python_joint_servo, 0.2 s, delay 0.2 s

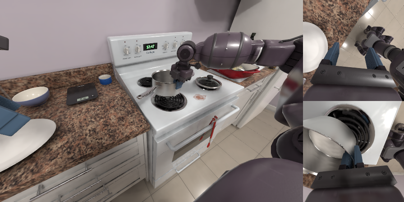R joints 64 94 -48 112 93 -80 -60, 582 -416 1025, 11 0 -99, -99 -11 -11, 9. L joints 81 65 -33 130 102 -91 20, 492 124 1154, 10 -36 -93, -90 -43 7, 72. Torso joints 187. Camera 220 -44 1307, 68 -40 -61, -51 -86 0
right.servo_j([1.112, 1.636, -0.832, 1.946, 1.615, -1.400, -1.050])
right.gripper.move(0.009)
left.servo_j([1.412, 1.134, -0.576, 2.276, 1.773, -1.594, 0.357])
left.gripper.move(0.072)
torso.move(0.187)

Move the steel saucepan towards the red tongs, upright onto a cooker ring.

right.servo_j([1.012, 1.755, -0.837, 2.091, 1.620, -1.259, -1.009])
right.gripper.move(0.000)
left.servo_j([1.410, 1.134, -0.577, 2.277, 1.771, -1.593, 0.356])
